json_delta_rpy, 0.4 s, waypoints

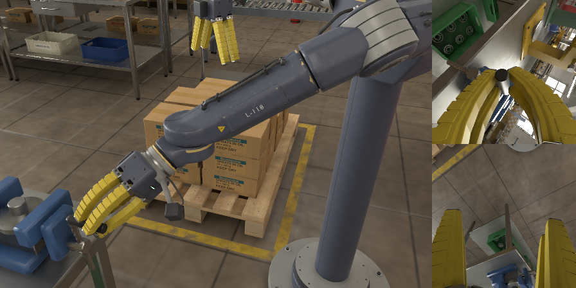R 500 -169 1153, 0 0 -100, 0 100 0, 110. L 948 95 1013, 85 -7 -51, 50 36 78, 11. Camera 1024 606 1474, -48 -70 -53, -82 57 -1

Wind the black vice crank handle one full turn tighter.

{"right": {"position": {"x": 0.0, "y": -0.3, "z": 0.0}}, "left": {"position": {"x": -53.5, "y": -42.5, "z": -38.4}, "rotation": {"roll": -4.2, "pitch": 5.2, "yaw": 0.2}, "grip": 0.00}}
